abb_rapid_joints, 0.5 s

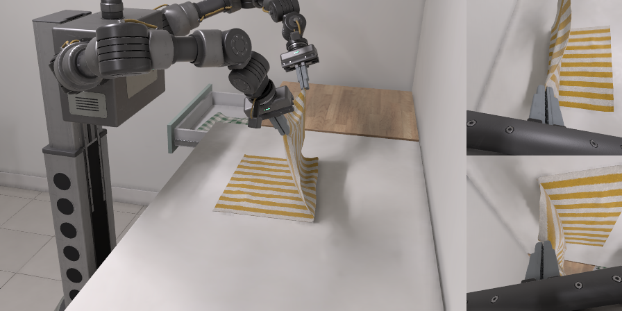R joints 118 44 -114 103 -44 15 60, 602 -201 1096, 32 50 -80, -93 -2 -38, 2. L joints 115 47 -113 106 -37 15 -117, 594 183 1095, 31 -61 -73, -93 -2 -37, 2. Torso joints 732. Base. Camera 823 -1469 1596, -24 88 -41, 96 27 1
T_ROB_R: MoveAbsJ [117.7,44.2,-113.6,103.2,-43.9,15.4,60.5], vmax, fine, tool0;
T_ROB_R: g_MoveTo 1.6;
T_ROB_L: MoveAbsJ [115.1,46.8,-112.7,105.6,-37.0,15.5,-117.4], vmax, fine, tool0;
T_ROB_L: g_MoveTo 1.7;
Set_torso [732.0];
Set_base [0.0,0.0,0.0];

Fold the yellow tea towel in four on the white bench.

T_ROB_R: MoveAbsJ [117.6,47.8,-113.4,114.5,-45.9,7.8,64.9], vmax, fine, tool0;
T_ROB_R: g_MoveTo 0.7;
T_ROB_L: MoveAbsJ [114.2,50.2,-112.5,116.5,-37.6,7.4,-114.4], vmax, fine, tool0;
T_ROB_L: g_MoveTo 0.0;
